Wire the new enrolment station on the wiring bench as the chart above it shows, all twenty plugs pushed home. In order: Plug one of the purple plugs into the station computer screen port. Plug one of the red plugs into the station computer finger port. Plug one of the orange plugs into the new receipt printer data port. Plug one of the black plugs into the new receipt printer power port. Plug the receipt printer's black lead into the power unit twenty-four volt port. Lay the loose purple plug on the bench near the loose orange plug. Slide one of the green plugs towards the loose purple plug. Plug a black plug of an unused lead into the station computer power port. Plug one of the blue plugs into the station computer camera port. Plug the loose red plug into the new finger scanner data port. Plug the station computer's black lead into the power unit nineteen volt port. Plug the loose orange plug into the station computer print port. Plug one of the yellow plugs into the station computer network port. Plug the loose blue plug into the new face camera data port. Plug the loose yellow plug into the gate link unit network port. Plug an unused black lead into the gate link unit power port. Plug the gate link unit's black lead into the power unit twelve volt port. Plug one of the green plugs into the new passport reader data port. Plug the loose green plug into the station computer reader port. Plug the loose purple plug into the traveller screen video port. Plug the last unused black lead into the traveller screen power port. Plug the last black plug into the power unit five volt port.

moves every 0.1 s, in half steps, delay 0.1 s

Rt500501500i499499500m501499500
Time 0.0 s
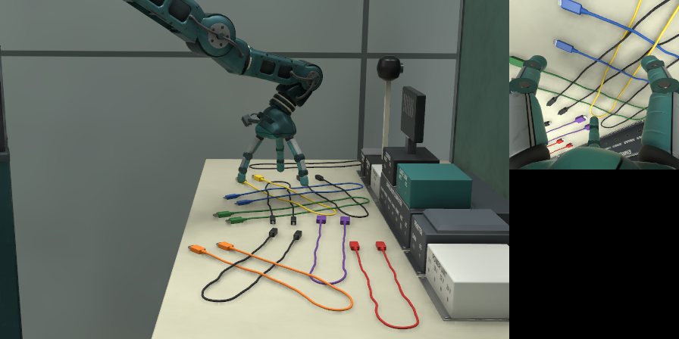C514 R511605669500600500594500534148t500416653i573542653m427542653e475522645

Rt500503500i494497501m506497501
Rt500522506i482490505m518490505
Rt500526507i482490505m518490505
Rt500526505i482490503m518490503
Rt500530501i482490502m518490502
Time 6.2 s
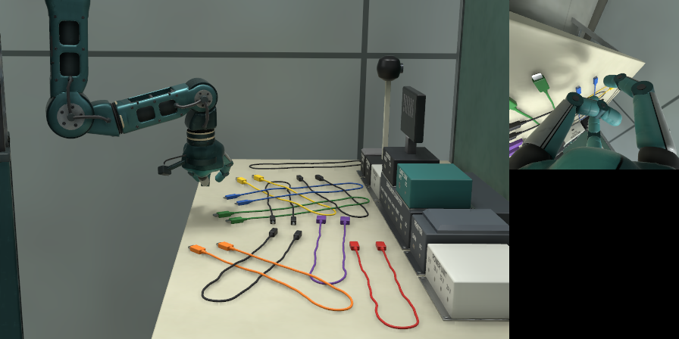C514 R473606655506571570505429571038t500530607i522513652m478513652e408559608

R503500499 B512499449
R501500498 B515499441
B516499435
B518499429
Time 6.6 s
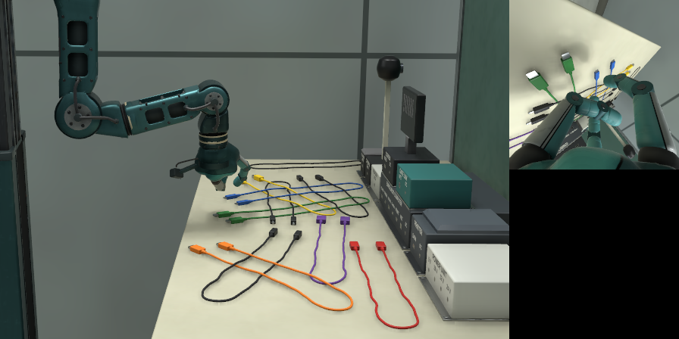C514 R485606644515571569515429569038t500530606i522513652m478513652e413559608

B519499423
R501500498 B520499419
R501500498502502501500 B520498415
B521498413
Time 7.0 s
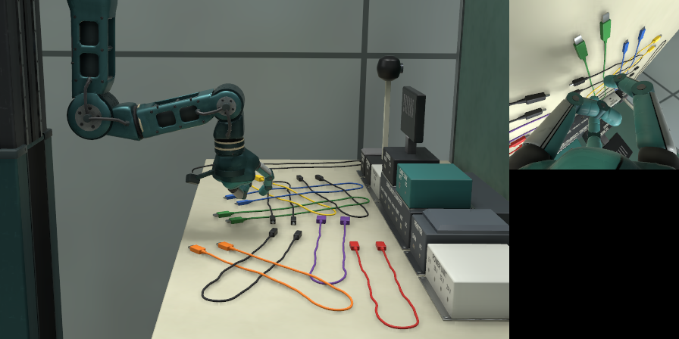C514 R499606626530571564529429565038t500530607i522513652m478513652e421559606

B521498413
B521498415
B521498416
B520498419
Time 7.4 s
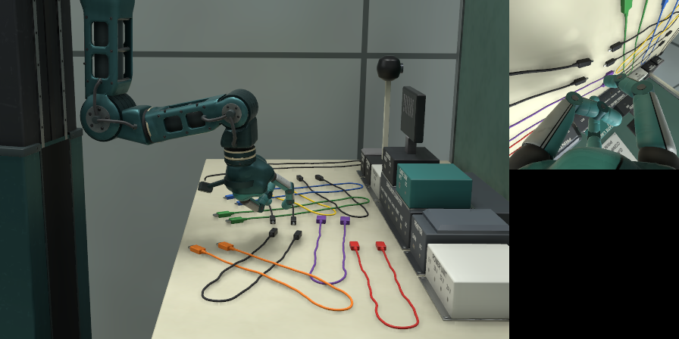C514 R509606602545570555545429554038t500530607i522513652m478513652e429559601

B519498422
B518499428
B517499434
B515499440
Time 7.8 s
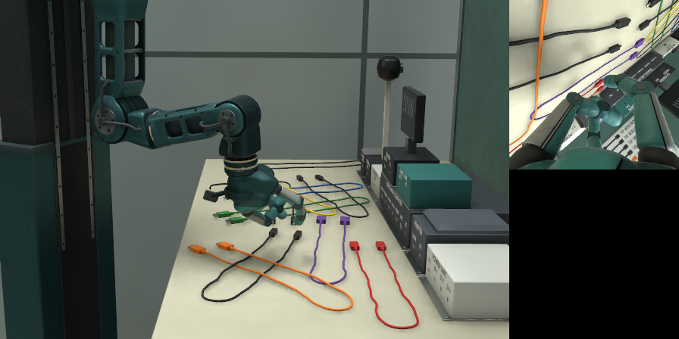C514 R514606578556570544556429543038t500530606i522513652m478513652e436559595

B513499446
B510499456
R499500502 B508499465
B506499474
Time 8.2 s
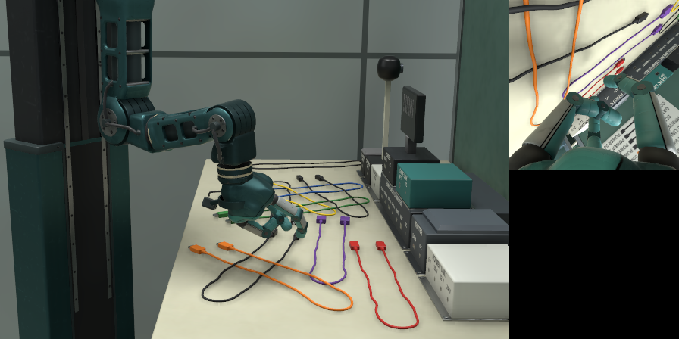C514 R514606561562570535562429534038t500530607i522513652m478513652e439559590

B504499484
R501500503499498502500
hold
hold
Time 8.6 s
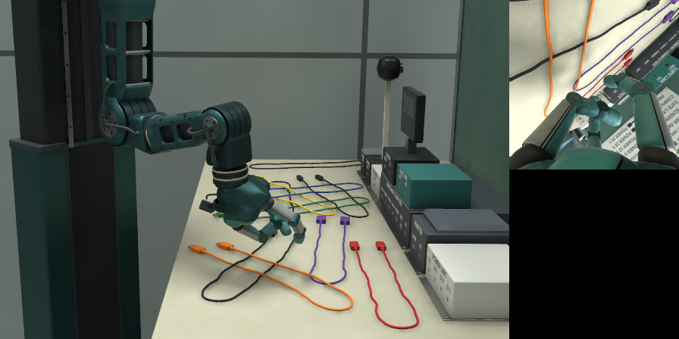C514 R513606556563571532563429531038t500530606i522513652m478513652e440559588

hold
hold
hold
hold
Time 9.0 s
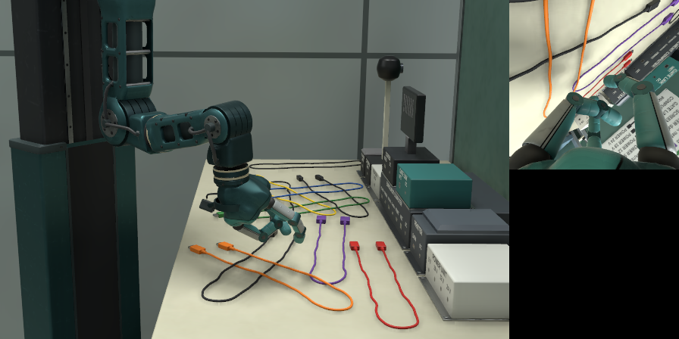C514 R513606556563571532563430532038t500530607i522513652m478513652e440559588

R500498500
Re501512498
Re501522498
Re502528497
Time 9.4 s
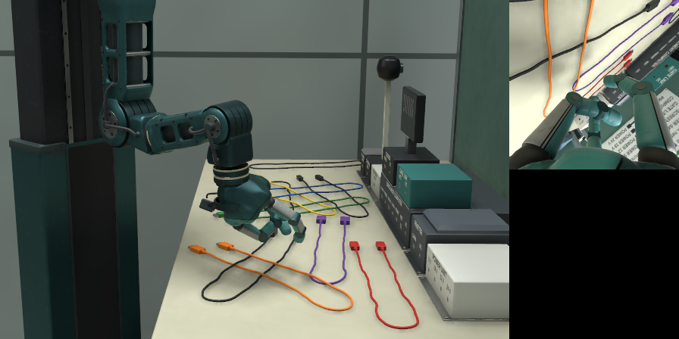C514 R513606556563571532564430532038t500530606i522513652m478513652e440560588

R500500500e502524497
hold
hold
hold
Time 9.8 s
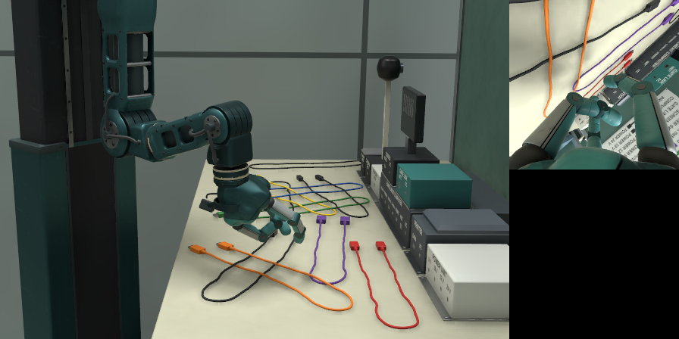C514 R513606556563571531564430532038t500530606i522513652m478513652e440565588

R500502500
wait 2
R507500512500496500500
R515502527500488500500
R527504550499478502500
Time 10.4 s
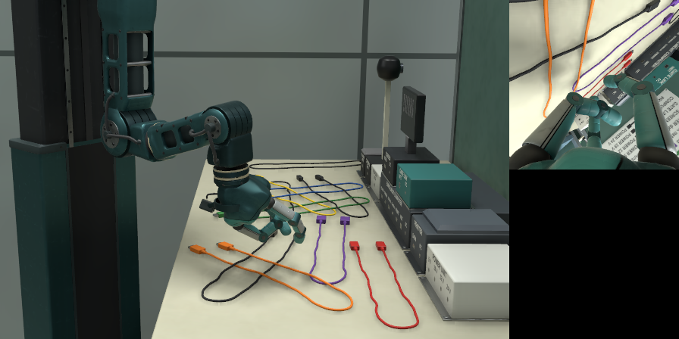C514 R513606557563571532563430532038t500530607i522513652m478513652e440564588

R538506569499472502500
R545508586498466503500
R552508598498460503500
R556508603499456502500
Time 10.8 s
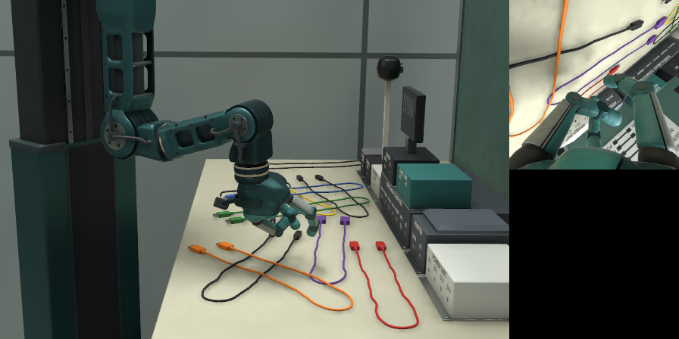C514 R520607570555572542557431544038t500530606i522513652m478513652e442564585

R557508604499456502500
R557508604499458502500
R556508606499458502500
R554508605499458502500
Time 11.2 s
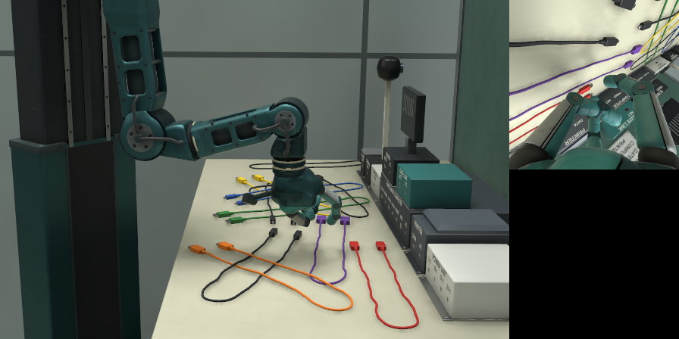C514 R531609592539574555542433561038t500530607i522513652m478513652e452564583

R556506603497458501500
R553506596497460501500
R548506589497464501500
R541504574499470502500
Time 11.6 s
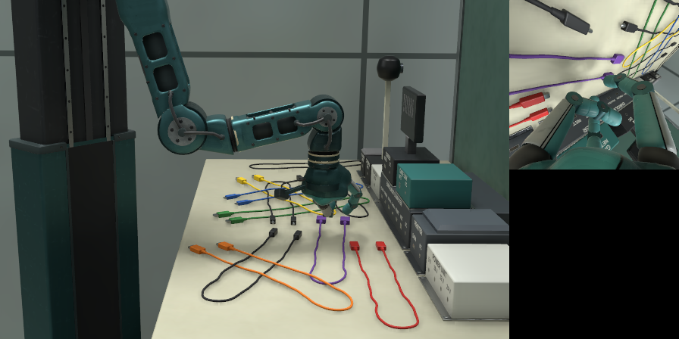C514 R541611613520576562524435572038t500530607i522513652m478513652e468561586

R533504561500476500500
R525502549498480499500
R518502537498486499500
R511500522500492500500
